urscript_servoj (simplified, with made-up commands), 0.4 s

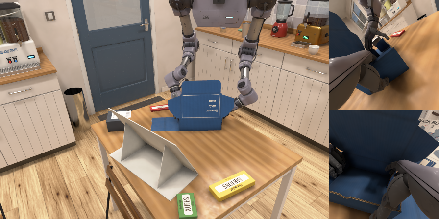R joints -33 -7 112 31 -49 -21, 256 -131 65, -6 41 -91, 99 16 1, 96, tips 15 -21 118, 27 115 119, 5 116 120, -17 116 116, -42 110 97. L joints -26 -8 100 48 -69 -96, 221 62 25, 9 -26 -96, -25 93 -27, 7, tips 16 -40 121, 22 -63 125, 5 -63 124, -12 -64 121, -32 -67 109. Torso joints 644. Base. Camera 1445 123 810, -82 -27 -51, -29 96 -4
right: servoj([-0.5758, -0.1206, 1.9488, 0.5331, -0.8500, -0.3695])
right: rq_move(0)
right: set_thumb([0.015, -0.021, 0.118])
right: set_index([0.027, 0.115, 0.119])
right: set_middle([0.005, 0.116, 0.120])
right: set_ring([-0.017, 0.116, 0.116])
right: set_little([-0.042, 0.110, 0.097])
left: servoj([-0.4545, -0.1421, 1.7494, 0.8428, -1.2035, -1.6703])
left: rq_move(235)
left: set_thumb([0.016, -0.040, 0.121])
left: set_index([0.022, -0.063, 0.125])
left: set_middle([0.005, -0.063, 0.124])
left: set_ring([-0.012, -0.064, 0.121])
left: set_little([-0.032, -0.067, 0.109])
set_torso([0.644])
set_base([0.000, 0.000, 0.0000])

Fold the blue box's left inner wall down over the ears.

right: servoj([-0.5767, -0.1130, 1.9548, 0.5451, -0.8621, -0.3653])
right: set_thumb([0.015, -0.021, 0.117])
right: set_middle([0.005, 0.114, 0.120])
right: set_ring([-0.017, 0.111, 0.119])
right: set_little([-0.041, 0.110, 0.098])
left: servoj([-0.4427, -0.1393, 1.7111, 0.8532, -1.1890, -1.6694])
left: rq_move(255)
left: set_thumb([0.019, -0.063, 0.110])
left: set_index([0.021, -0.047, 0.119])
left: set_middle([0.005, -0.055, 0.121])
left: set_ring([-0.012, -0.061, 0.120])
left: set_little([-0.032, -0.065, 0.109])
set_torso([0.642])
